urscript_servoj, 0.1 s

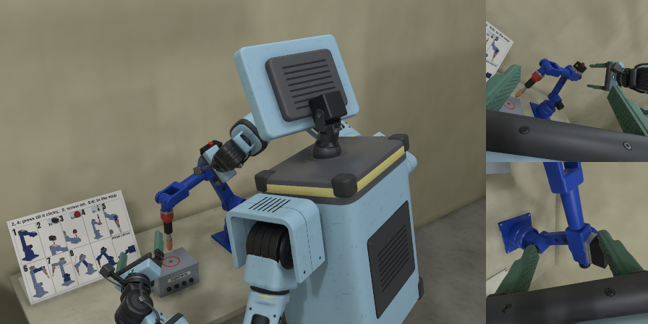R joints 127 16 -109 112 -119 98 8, 508 -94 458, 73 -36 -59, 65 9 75, 76. L joints 2 25 26 123 -67 54 -25, 406 301 417, 66 -72 19, -68 -47 56, 110. Torso joints 498. Base. Camera -490 1024 1133, 56 -73 -39, -80 -61 -1
servoj([2.2215, 0.2717, -1.8947, 1.9493, -2.0717, 1.7101, 0.1417]) # right
rq_move(80) # right
servoj([0.0340, 0.4348, 0.4542, 2.1554, -1.1767, 0.9363, -0.4371]) # left
rq_move(0) # left
set_torso([0.498])
set_base([0.000, 0.000, 0.0000])

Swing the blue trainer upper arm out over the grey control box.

halt
